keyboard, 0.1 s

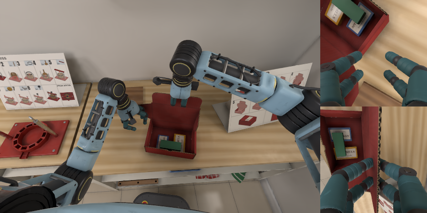R 71 429 344, 3 98 21, 15 -21 97, 0, tips 19 -6 130, 19 6 130, -19 6 131, -19 -6 130. L -100 554 313, 27 96 -4, -86 22 -47, 37, tips 18 26 131, 19 -26 131, -19 -26 131, -19 26 131. Base. Head 6 54. Camera 688, 0 81 59, 100 0 0

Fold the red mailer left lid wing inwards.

L> a5 r2 w3 k1 q4 l2
